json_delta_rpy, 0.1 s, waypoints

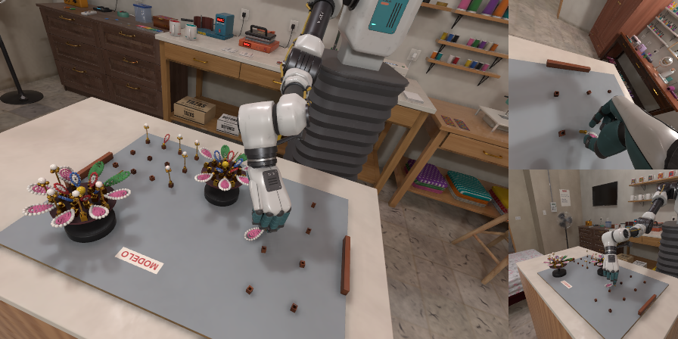R 630 -288 45, -5 -4 -100, 85 52 -6, 6, tips 15 31 124, 16 62 125, 7 43 74, -10 40 66, -21 39 59. Base. Camera 1015 -361 475, -80 5 -60, -7 98 16

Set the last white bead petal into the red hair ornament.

{"arm": {"position": {"x": -0.7, "y": 1.4, "z": -5.9}, "rotation": {"roll": -0.2, "pitch": -0.2, "yaw": 0.0}, "index": {"index_x": 0.4, "index_y": -0.8, "index_z": 0.0}, "middle": {"middle_x": 0.0, "middle_y": 0.0, "middle_z": 0.1}, "ring": {"ring_x": 0.0, "ring_y": 0.1, "ring_z": 0.1}, "little": {"little_x": 0.2, "little_y": -0.1, "little_z": 0.0}}, "base": {"forward": 0.0, "left": -0.3, "turn_left": 0.0}}
